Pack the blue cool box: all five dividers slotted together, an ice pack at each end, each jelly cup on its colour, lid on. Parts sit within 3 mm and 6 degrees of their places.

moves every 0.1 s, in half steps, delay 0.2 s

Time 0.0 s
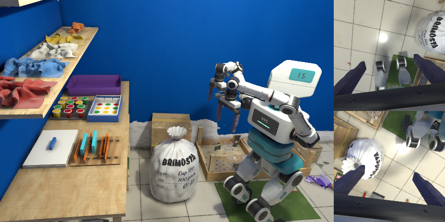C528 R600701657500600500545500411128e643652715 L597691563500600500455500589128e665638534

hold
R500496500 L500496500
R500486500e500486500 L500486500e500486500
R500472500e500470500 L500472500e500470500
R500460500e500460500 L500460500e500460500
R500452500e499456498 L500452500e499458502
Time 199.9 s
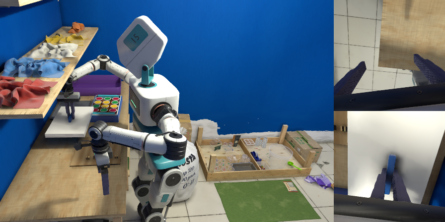C528 R362710606499600499400499490016e405635667 L443703454500600500464500593128e515636434

R541500599502502500500
R541498599
R541498599
R540498598
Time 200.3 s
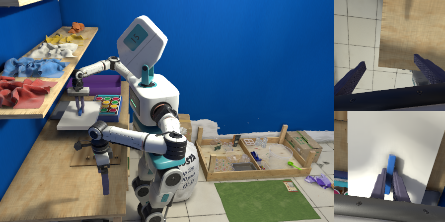C528 R371710628499600500400499491016e421644684 L443703454500600500464500593128e515637434

R540498598
R539498600500502498500
R541498599
R541498599e578556519
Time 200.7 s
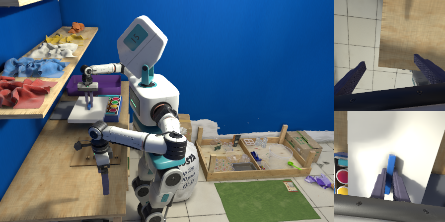C528 R380711649500600499400499491016e439656695 L443703454500600500464500593128e515637434

R541498599e572544512
R541498599502502500500e572518510
R541498599e574496510
R536502594e567484507
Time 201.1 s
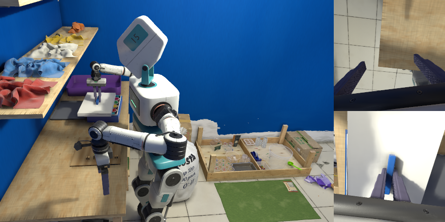C528 R389711670500600499400500492016e456665698 L443703454500600500464500593128e515637434

R526518570e552480505
R515530540e533480503
R505520515e513486501
R501506504
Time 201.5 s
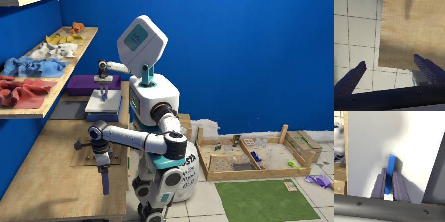C528 R396715686500600499400500492016e468662699 L443703454500600500464500593128e515636434

hold
R500498500
hold
R500502500
R500508500
R500512500
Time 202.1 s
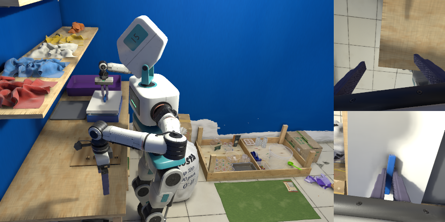C528 R396716686500600500400500493016e469661699 L443703454500600500464500593128e515636434

R500512498
R500512500
R500512500
R500512500
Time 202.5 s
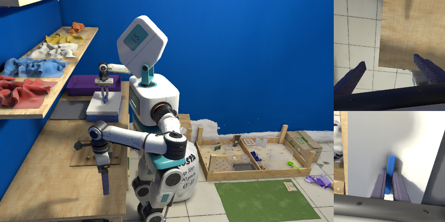C528 R396719686500600500400500493016e469661699 L443703454500600500464500593128e515636434

R500510498
R500508500
R500508500
hold
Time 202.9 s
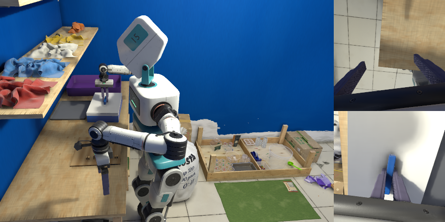C528 R396721686500600500400500493016e469660699 L443703454500600500464500593128e515636434

hold
R500506500500500500524
R500504500
hold
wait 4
